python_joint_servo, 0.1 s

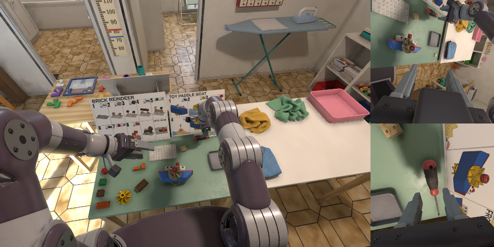R joints 3 72 12 54 -9 37 94, 605 -242 89, 10 -10 -99, 99 1 10, 44. L joints 8 -3 35 119 69 50 -62, 366 69 355, 17 -70 -70, -4 -71 70, 60. Torso joints 771. Base. Camera 19 -15 903, 63 -12 -77, -19 -98 0
right.servo_j([0.059, 1.252, 0.208, 0.939, -0.162, 0.637, 1.636])
right.gripper.move(0.044)
left.servo_j([0.136, -0.047, 0.602, 2.073, 1.197, 0.876, -1.089])
left.gripper.move(0.060)
torso.move(0.771)
base.move(0.000, 0.000, 0.000)

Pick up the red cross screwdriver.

right.servo_j([0.057, 1.263, 0.209, 0.928, -0.177, 0.622, 1.665])
left.servo_j([0.137, -0.048, 0.602, 2.074, 1.196, 0.878, -1.090])
